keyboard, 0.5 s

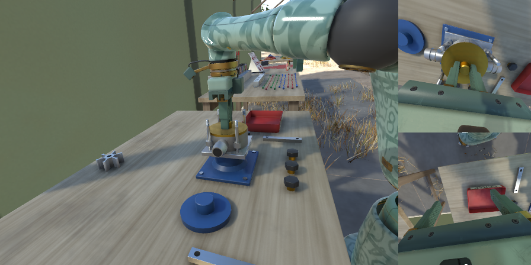R 380 96 857, 0 100 0, -29 0 -96, 110. L 54 179 516, 0 100 0, 37 0 93, 23. Base. Camera 309, -4 36 93, 99 11 0

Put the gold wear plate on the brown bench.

L> d1 r52 x23
